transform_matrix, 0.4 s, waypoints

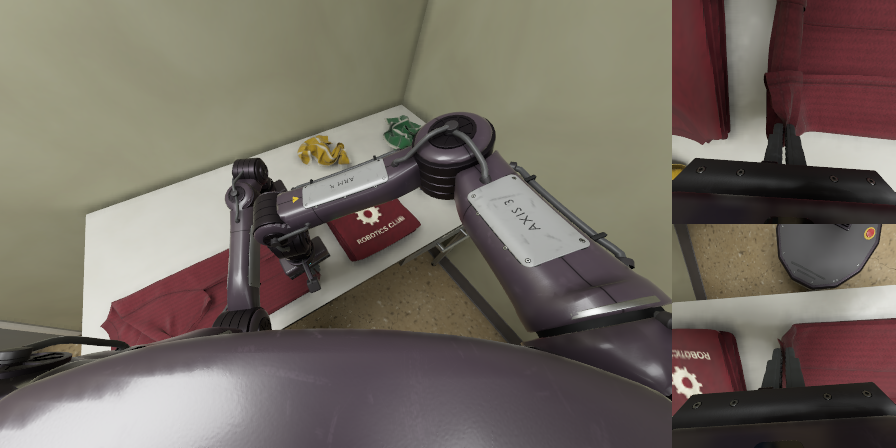R 357 62 901, 8 -16 -98, -50 85 -18, 4. L 545 180 900, 9 -15 -98, -50 85 -18, 4. Base. Head 0 57. Camera 126 1 1502, 54 0 -84, 0 -100 0
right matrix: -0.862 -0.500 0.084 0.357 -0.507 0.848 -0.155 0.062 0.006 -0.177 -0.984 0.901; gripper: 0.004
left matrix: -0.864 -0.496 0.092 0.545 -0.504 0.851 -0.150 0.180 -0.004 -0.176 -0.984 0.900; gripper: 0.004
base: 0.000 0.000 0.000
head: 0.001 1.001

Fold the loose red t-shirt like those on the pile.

right matrix: -0.862 -0.500 0.084 0.365 -0.507 0.848 -0.155 0.060 0.006 -0.177 -0.984 0.900; gripper: 0.000
left matrix: -0.864 -0.496 0.093 0.553 -0.504 0.850 -0.151 0.178 -0.004 -0.177 -0.984 0.901; gripper: 0.005
base: -0.005 0.001 0.000
